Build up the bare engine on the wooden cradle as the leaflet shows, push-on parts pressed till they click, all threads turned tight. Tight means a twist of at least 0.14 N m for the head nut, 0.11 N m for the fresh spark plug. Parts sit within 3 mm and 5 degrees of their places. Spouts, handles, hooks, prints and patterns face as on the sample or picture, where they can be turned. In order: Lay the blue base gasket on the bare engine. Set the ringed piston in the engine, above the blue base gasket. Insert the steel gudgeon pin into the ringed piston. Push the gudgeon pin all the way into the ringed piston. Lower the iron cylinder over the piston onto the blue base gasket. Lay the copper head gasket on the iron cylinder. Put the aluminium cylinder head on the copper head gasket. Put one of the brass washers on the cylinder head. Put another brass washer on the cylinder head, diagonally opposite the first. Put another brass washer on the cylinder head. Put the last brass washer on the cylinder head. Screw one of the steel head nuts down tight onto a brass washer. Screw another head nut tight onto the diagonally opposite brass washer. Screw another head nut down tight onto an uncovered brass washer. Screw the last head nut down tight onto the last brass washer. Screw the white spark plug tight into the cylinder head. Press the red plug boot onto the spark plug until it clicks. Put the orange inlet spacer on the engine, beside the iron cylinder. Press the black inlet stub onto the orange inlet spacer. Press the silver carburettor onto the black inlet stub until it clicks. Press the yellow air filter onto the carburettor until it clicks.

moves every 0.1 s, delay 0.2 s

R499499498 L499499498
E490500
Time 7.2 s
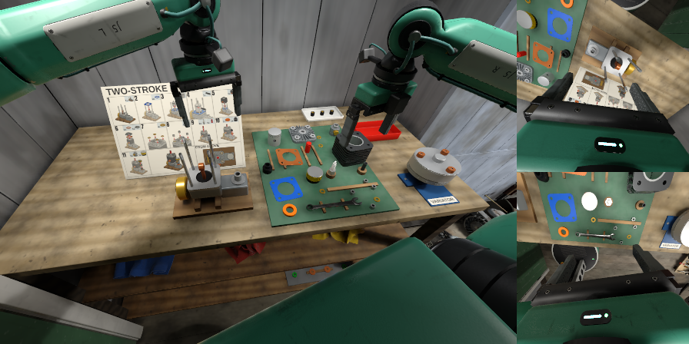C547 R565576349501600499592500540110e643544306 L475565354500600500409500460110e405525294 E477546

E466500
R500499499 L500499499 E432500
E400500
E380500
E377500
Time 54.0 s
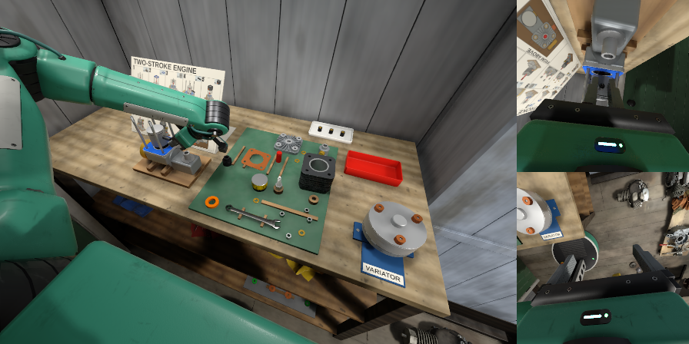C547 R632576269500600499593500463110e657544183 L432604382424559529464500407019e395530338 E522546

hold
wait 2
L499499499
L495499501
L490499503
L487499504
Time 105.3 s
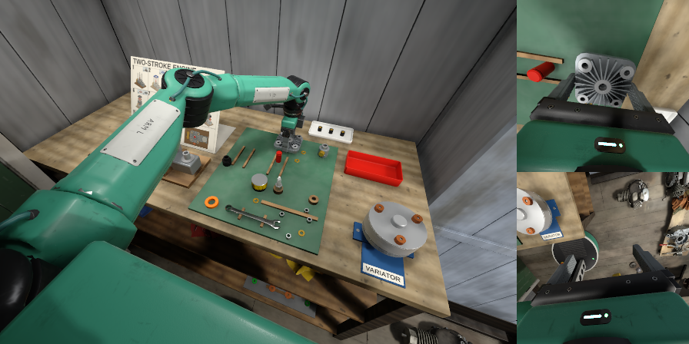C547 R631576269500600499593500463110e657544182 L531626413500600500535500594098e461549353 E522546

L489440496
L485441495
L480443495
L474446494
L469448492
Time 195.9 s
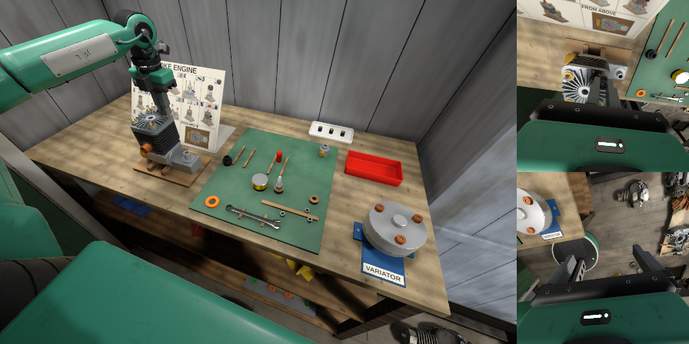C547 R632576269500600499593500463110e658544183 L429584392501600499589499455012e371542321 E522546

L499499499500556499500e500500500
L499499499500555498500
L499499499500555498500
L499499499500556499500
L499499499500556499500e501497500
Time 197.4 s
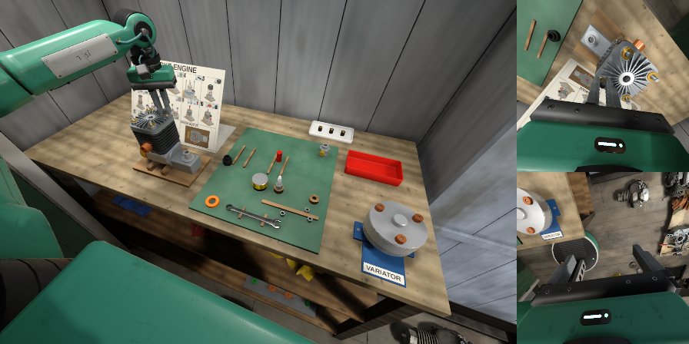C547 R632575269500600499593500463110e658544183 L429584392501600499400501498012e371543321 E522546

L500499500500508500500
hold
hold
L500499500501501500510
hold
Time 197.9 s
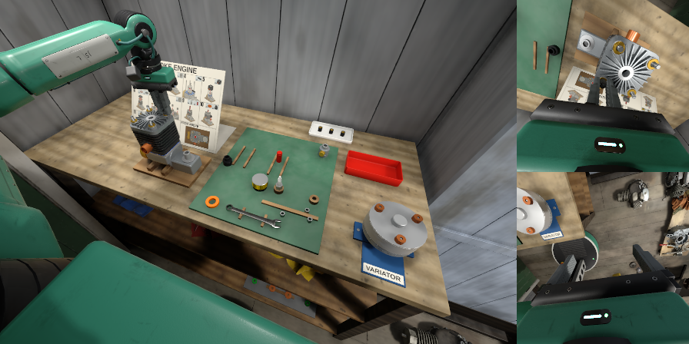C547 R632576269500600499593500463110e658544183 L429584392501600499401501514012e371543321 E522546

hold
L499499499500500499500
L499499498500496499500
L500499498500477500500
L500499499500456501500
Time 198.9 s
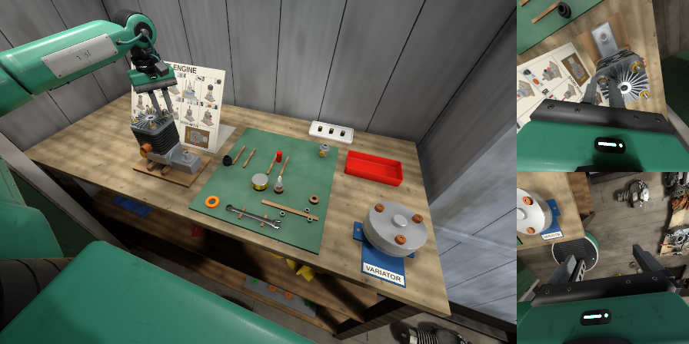C547 R632575269500600499593500463110e658544183 L429584392501600499423500436022e371543321 E522546

L500500499500445500500
L500499499500465501500
L499499499500486500500
hold
L500499499500500500500
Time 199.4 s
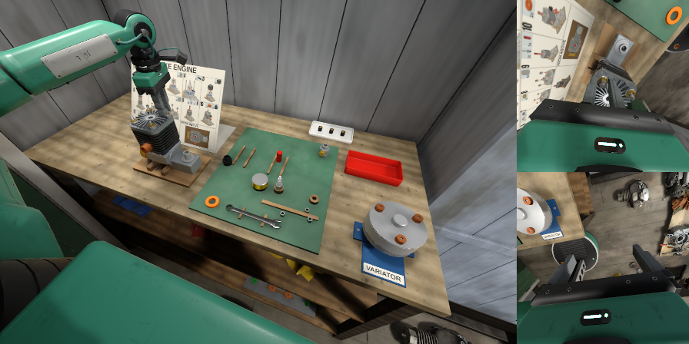C547 R632575269500600499593500463110e658544183 L429584392501600500495500400022e371543321 E522546

L500497499e502495501
L500490499
L502483497500499500500
L514481488500495500500
L528485479500490500500
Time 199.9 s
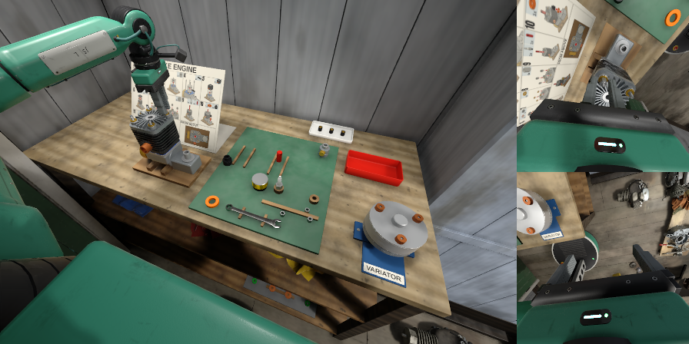C547 R632575269500600499593500463110e658544183 L429580392501600499496500400022e372541321 E522546

L539495472500487500500
L545506468500486500500
L546513467500485500500e510494509
L546516467500485500500e512494511
L545517468500485500500e516494514
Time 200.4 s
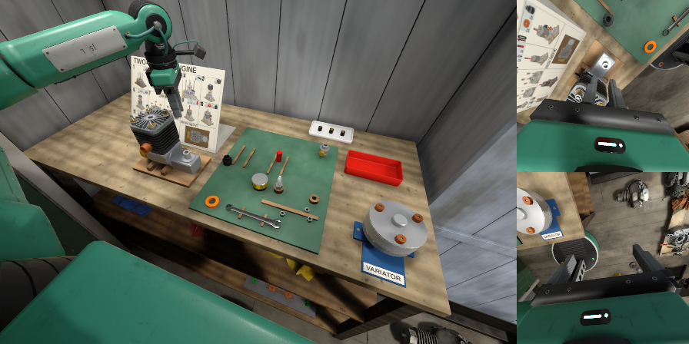C547 R632575269500600499593500463110e658544183 L446579380501600500515500401022e374539323 E522546

L545519468500485500500e519494516
L545520468500485500500
L544521468500485499500
L544522469499485499500
L543523470499485499500e532495521
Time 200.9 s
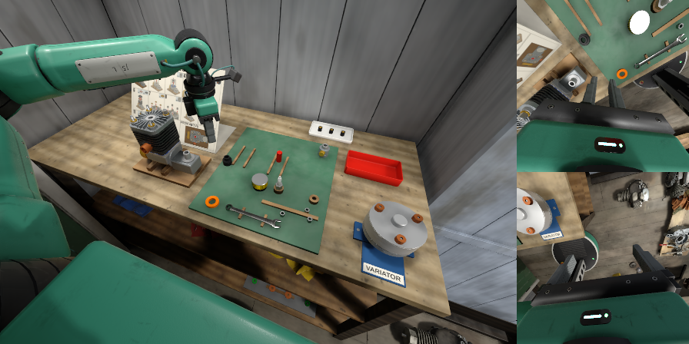C547 R632575269500600499593500463110e658544183 L470589364500600500541500409022e382536330 E522546

L543524470500485500500
L542524470500485500500
L542525470500485500500
L542526470500485499500
L541528471500485499500e548503519
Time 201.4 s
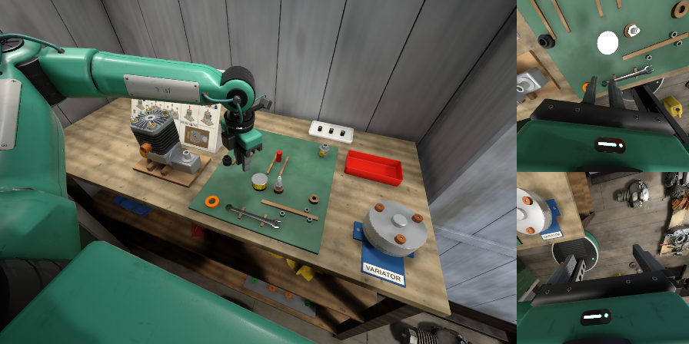C547 R632575269500600499593500463110e657544183 L495603348500600500566500425022e403535343 E522546

L540530472500485500500
L537531474500486500500
L532531477500487499500
L522528484500489499500
L512522490500492499500
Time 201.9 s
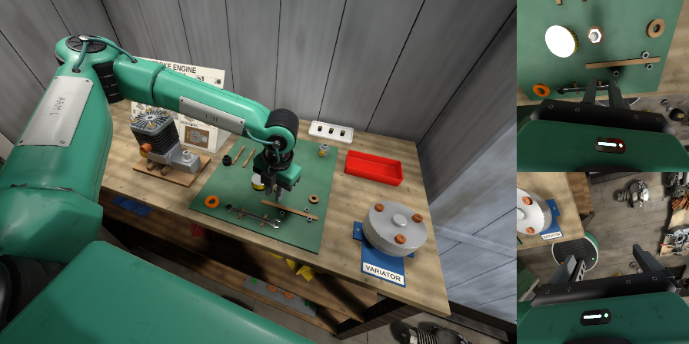C547 R632575269500600499593500463110e657544183 L515619334500600500583500444022e428539352 E522546

L504512495
L500504498
hold
hold
hold
hold
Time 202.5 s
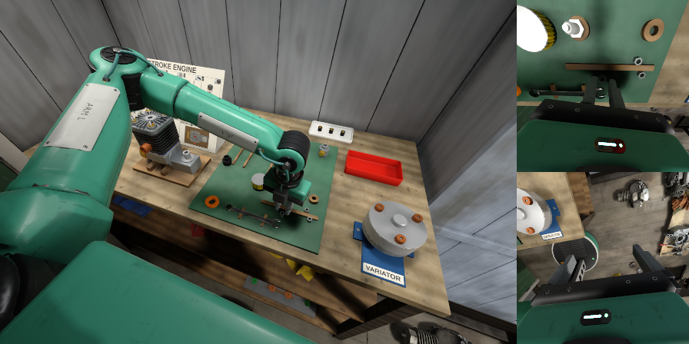C547 R632575269500600499593500463110e657544183 L519625332501600499587499450022e433542353 E522546

L498499500
hold
L498499500
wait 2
L499501499500503500500
L498503498500506500500
L497505497501508500500e504499500
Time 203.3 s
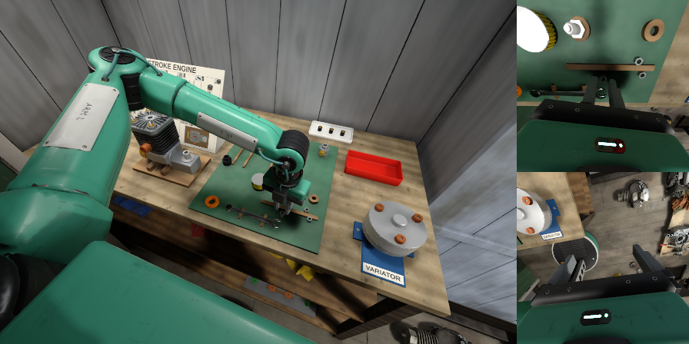C547 R632575269500600499593500463110e657544183 L519625332501600499587499450022e432542353 E522546

L497506496501509500500
L498507497
L499508499
L499508500
L499507499
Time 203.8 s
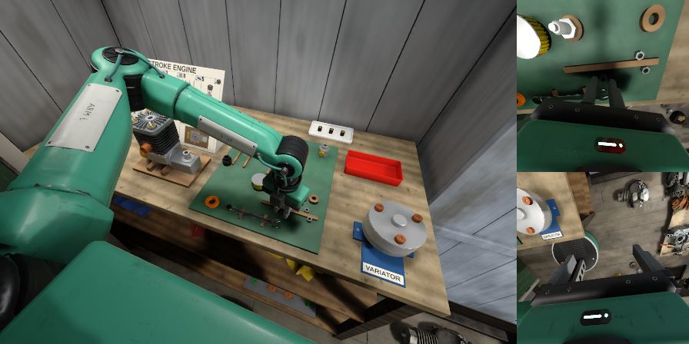C547 R632576269500600499593500463110e657544183 L518628331500600500580500440022e433543354 E522546

L499504499
hold
hold
L499499500500501500478
hold
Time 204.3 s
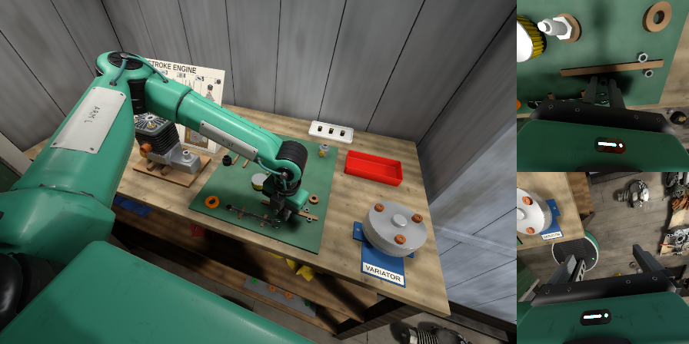C547 R632576269500600499593500463110e657544183 L518631331500600500580500440022e434545354 E522546

hold
hold
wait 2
L498489499
L497478499500498500500
L492468502500493500500
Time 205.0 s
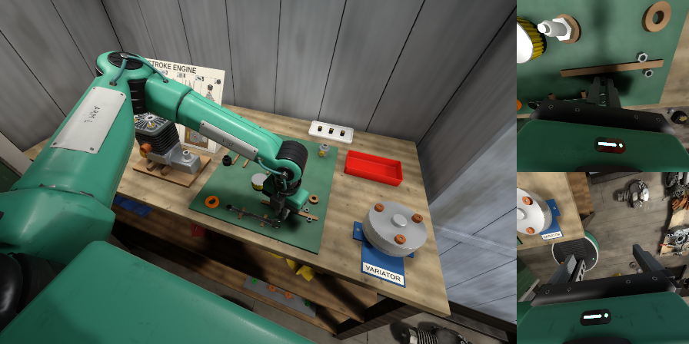C547 R632576269500600499593500463110e657544183 L518631331500600500580500440012e434545354 E522546

L485465505500486500500
L476465510500482500500
L470468513500481500500e463484489
L466471515500481500500e459487487
L464473516500481500500e458488484
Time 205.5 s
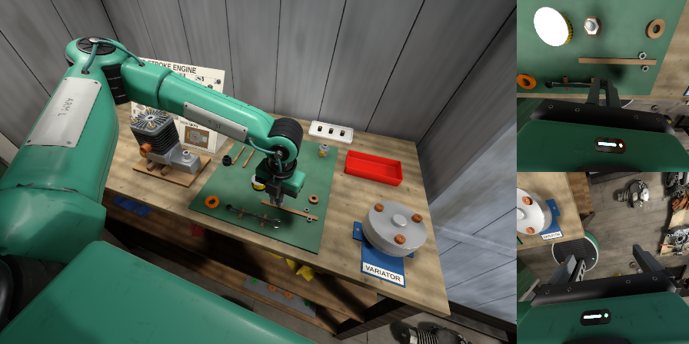C547 R631576269500600499593500463110e657544183 L512616333500600500589500454012e425537351 E522546

L463475516500481500500
L462476516500481500500
L461477517500481500500
L461479517500480501500
L461480518500480501500
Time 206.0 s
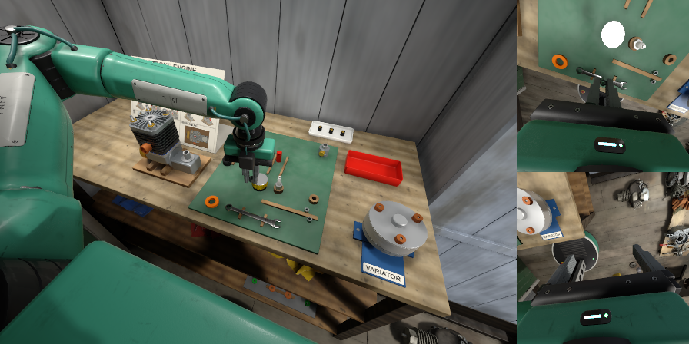C547 R632575269500600499593500463110e657544183 L492601342501600500600499490012e398532340 E522546

L461480518500481500500e468501478
L461480518500481500500
L460481517500481500500
L460483517500481501500
L460483518500481501500
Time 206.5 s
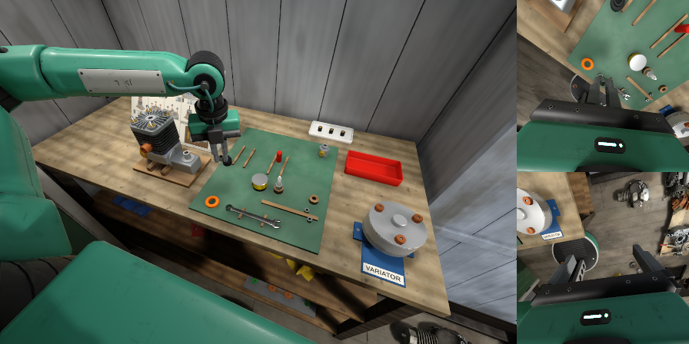C547 R632576269500600499593500463110e658544183 L475592351501600500598499522012e384533330 E522546

L460484518500481500500
L460484518500480500500
L459484518500481500500e483507482
L459485519500481501500e486505484
L460486519501481501500e487506485
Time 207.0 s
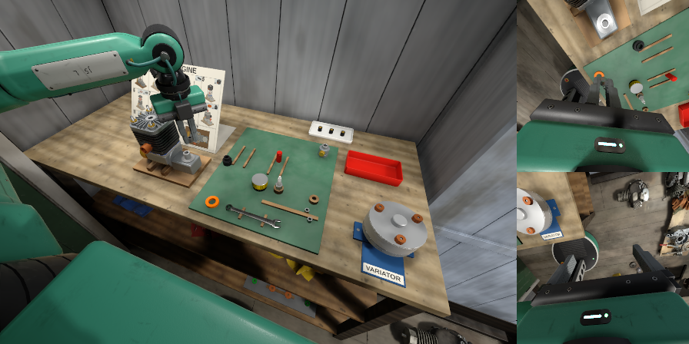C547 R632576269500600499593500463110e658544183 L452583361501600500582499557012e369539317 E522546

L460487518501481501500e489507487
L459487518500480500500e490507488
L458488519500480500500
L458490519500481500500
L459492519500481501500
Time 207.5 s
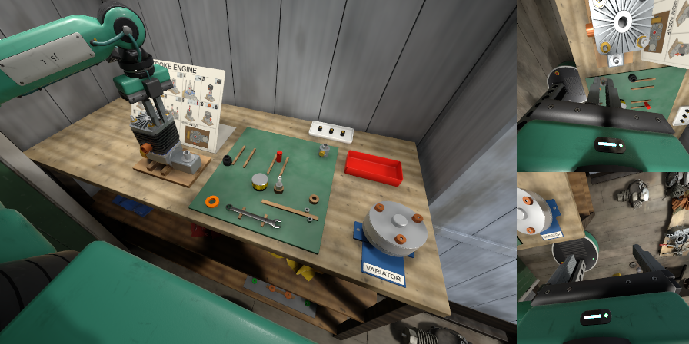C547 R632575269500600499593500463110e658544183 L431576371501600500557499582012e363543310 E522546

L461496518500482501500
L464500516501483501500
L473505511501487500500
L483508507500491500500
L493506503500495500500
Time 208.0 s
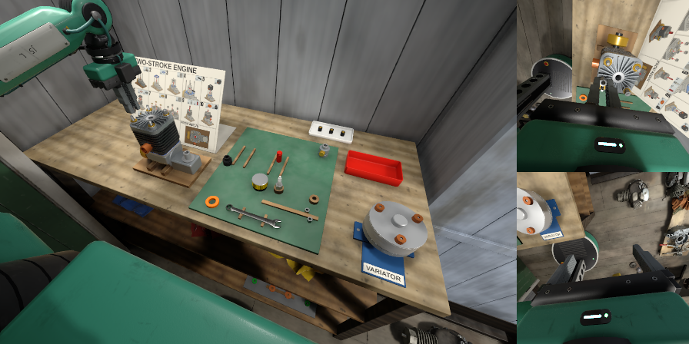C547 R632575269500600499593500463110e658544183 L410575380501600500528500596012e360546306 E522546

L498502500
hold
hold
hold
hold
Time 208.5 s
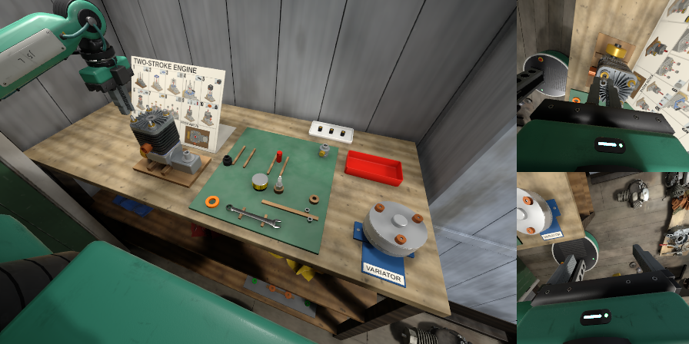C547 R632575269500600499593500463110e658544183 L408577382501600500522500597012e360547306 E522546

L501499499
hold
L501499498
hold
hold
hold
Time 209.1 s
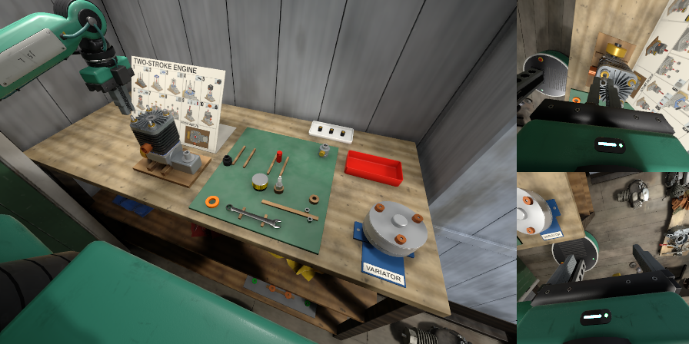C547 R632575269500600499593500463110e658544183 L408577382501600500522500597012e360547306 E522546

L500500500
L501502501
L501504502
L501505501500500501500
L500505500
L500504499
L500504499
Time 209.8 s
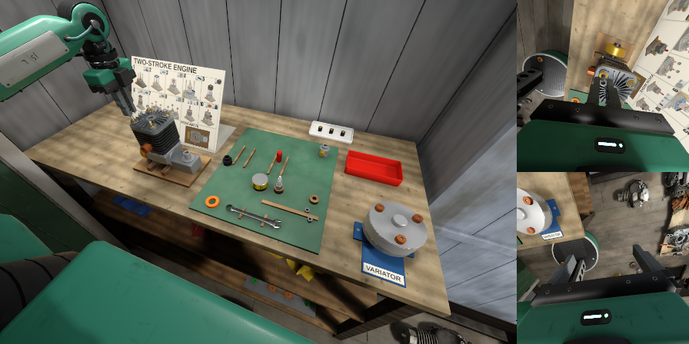C547 R632575269500600499593500463110e658544183 L408579383501600500522500597012e360547306 E522546

L500505499
L500506499
L500505499
L500504499
hold
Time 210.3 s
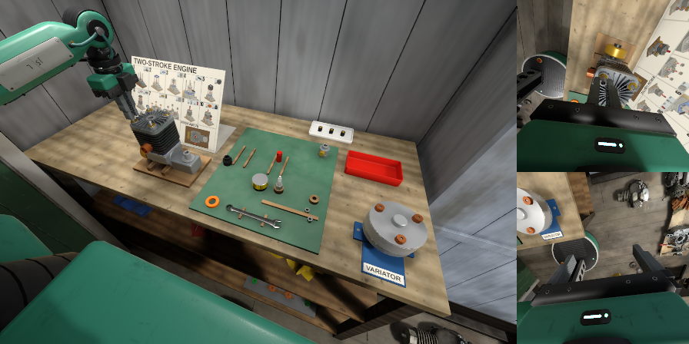C547 R632575269500600499593500463110e658544183 L408582383500600500522500597012e360548306 E522546

L500503499
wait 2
L500503499500522500500
L500503498500544500500e500498499
L499503498500555499500
L499503498500556500500
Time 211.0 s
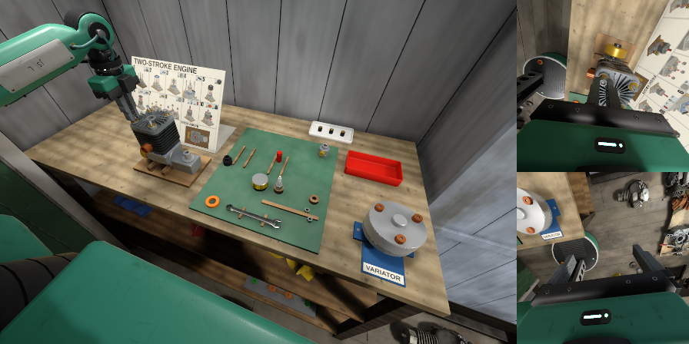C546 R632576269500600499593500463110e658544184 L408582383500600500541500591012e360548306 E522546

L499503498500556500500
L499502499499556500500
L499502499499556500500
L499502499500556500500
L499502500500556500500e500498499
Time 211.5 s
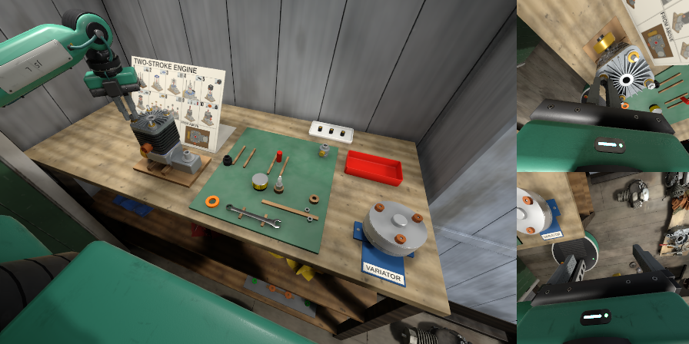C547 R632575269500600499593500463110e658544184 L408582382500600501597500526012e360548306 E522546

L499502500500556500500
L499502500500556500500
L499502500499556500500
L499502500500556500500
L500502501500556500500
